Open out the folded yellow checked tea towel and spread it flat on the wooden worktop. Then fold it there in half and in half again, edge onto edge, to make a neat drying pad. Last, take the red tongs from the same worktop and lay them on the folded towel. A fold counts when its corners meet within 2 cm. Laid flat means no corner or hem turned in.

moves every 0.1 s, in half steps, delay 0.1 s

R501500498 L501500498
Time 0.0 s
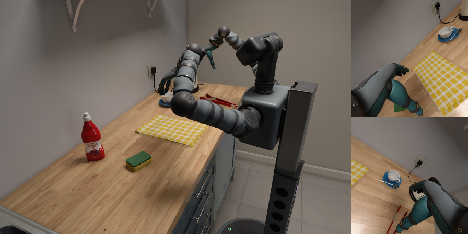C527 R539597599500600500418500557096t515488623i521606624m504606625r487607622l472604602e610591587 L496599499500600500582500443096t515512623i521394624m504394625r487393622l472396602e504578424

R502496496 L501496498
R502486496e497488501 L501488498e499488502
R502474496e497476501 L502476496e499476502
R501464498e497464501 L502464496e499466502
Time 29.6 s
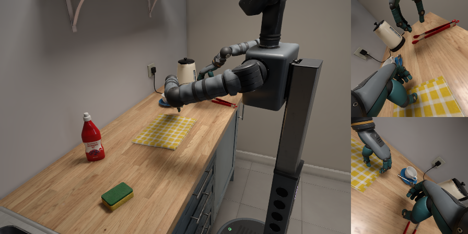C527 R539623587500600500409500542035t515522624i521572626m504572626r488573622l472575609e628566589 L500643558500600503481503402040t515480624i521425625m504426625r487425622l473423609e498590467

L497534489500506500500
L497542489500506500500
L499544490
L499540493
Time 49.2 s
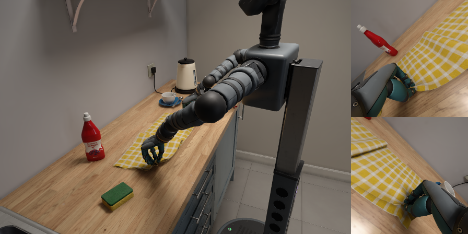C527 R513650549501600500404501529000t515536625i521550625m504551625r488547622l472549609e586581584 L473649452501600499589499454002t515466624i521451625m504447624r488453622l472451609e521566391

R485464506e488474501 L486464508
R491478504 L494478503
R498488504 L499488502
hold
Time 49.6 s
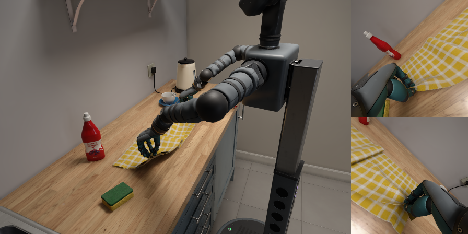C527 R509643551501600500404501529000t515536625i521550625m504551625r488547622l472549609e584576584 L470643454501600499589498454002t515466624i521451625m504447624r488453622l472451609e522565390

hold
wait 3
R503502499 L503502499
hold
hold
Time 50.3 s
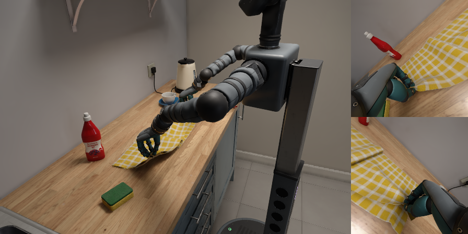C527 R509643551501600500404501529000t515536625i521550626m504551625r488547622l472549609e584576584 L470643454501600499589499454002t515466624i521451625m504447624r488453622l472451609e522565390

hold
hold
R501494510499500502500 L501500494
R499486522500500504500 L500500484
R493474542501500510500 L500502470
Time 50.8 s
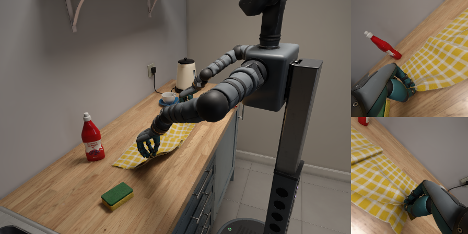C527 R509641553500600500404500529000t515536625i521550626m504551625r488547622l472549609e586575585 L469643452501600499589499454002t515466624i521451625m504447624r488453622l472451609e523565390

R490464556504500514500 L500506459
R490462561504500514500 L501514453
R491468554503500511500 L501524455
R492478539501500510500 L503536465
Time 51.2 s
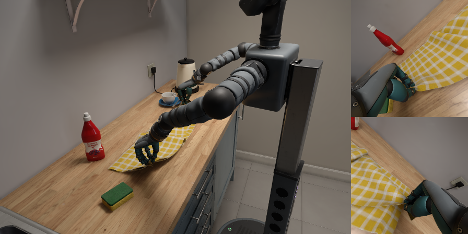C527 R506635564491600502405491529000t515536625i521550626m504551625r488547622l472549609e591573587 L469645444501600499589499454002t515466624i521451625m504447624r488453622l472451609e526562388

R496490525502500508500 L505542478
R500496513 L507536488
R502498508501500503500 L507526492
L506514497
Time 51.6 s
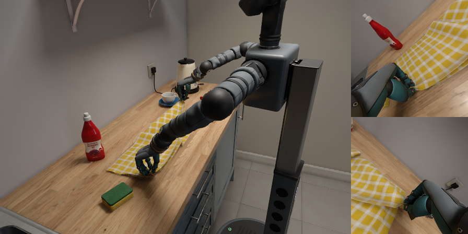C527 R504632569487599503405487529000t515536625i521550626m504551625r488547622l472549609e594572588 L469654439501600499589498454002t515466624i521451625m504447624r488453622l472451609e525563388

hold
hold
hold
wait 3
L504498500
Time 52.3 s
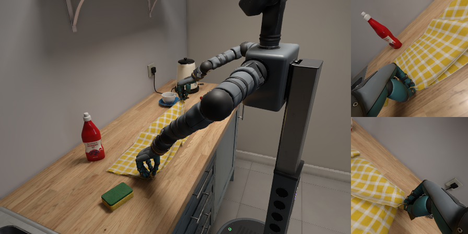C527 R504633569486599503405486529000t515536625i521550626m504551625r488547622l472549609e595573588 L470655439501600499589499454002t515466624i521451625m504447624r488453622l472451609e525564389

hold
L503498499
hold
Lt501483495i500506498m500501500r499498500l500498501
Lt501494498i500495501m500492501r499489501l498490501
Lt500508500i500483502m500485501r499477502l499479501
Lt500514500i500480501m500483501r500475501l500478500
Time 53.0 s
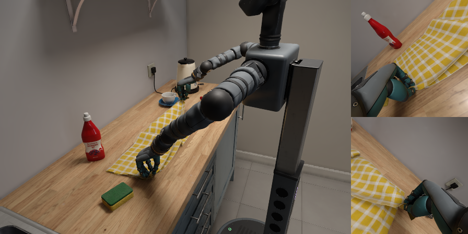C527 R504633569486599503405486529000t515536625i521550626m504551625r488547622l472549609e595573588 L470655439501600499589499454003t515465624i521449626m504445625r487449622l472448610e525564389

Lt500515500i500481499r501485499
Lt500508500i500489498r501495498l502493499
Li500496499
hold
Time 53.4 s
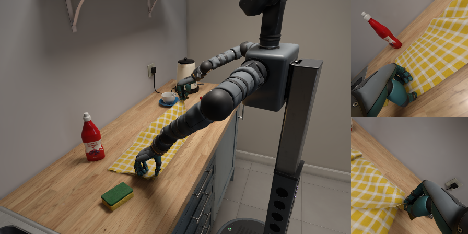C527 R504633569486599504405486529000t515536625i521550626m504551625r488547622l472549609e595573588 L470655439501600499589499454035t515478624i521428626m504429626r487427622l472426610e525564389

hold
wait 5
L504494502
L504486500
L505474498
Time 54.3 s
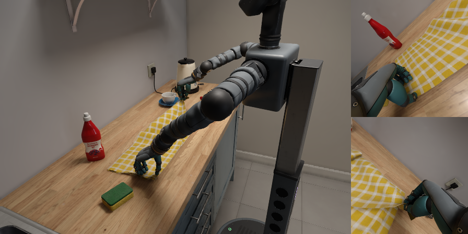C527 R504633569486599504405486529000t515536625i521550626m504551625r488547622l472549609e595573588 L470654439501600499589499454036t515479624i521428626m504428626r488427622l473425610e525564389

L508462498
L508462498
L505470498
R502500501 L504482500
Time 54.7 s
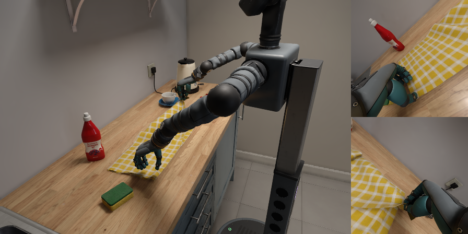C527 R505632569486599504405486529000t515536625i521550626m504551625r488547622l472549609e595573588 L470647438501600499589499454036t515479624i521428626m504428626r488427622l473425610e528560387

hold
hold
hold
hold
L502504496500504500500t500501500i500499500m500498500r500499500l500499500
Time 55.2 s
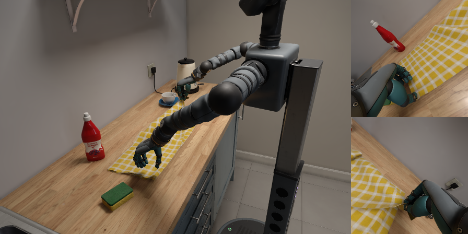C527 R504633569486599504405486529000t515536625i521550626m504551625r488547622l472549609e594573588 L471645438501600499589499454036t515479624i521428626m504428626r488427622l473425610e529559387

L502510492500508500500
L503520486500516500500m500499500e495508502
L503528481501520498500e488506505
L501532485500516500500
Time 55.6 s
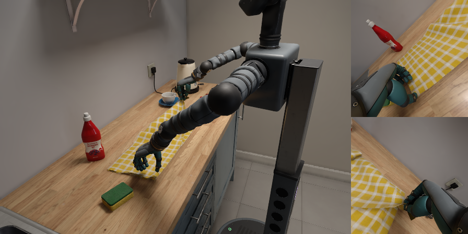C527 R504633569486599503405486529000t515536625i521550626m504551625r488547622l472549609e595572588 L471649436502600499584498447038t515480624i521427626m504426626r488426622l473425610e529559387

L501534489498510499500
L502530496
L504524500
L504512500
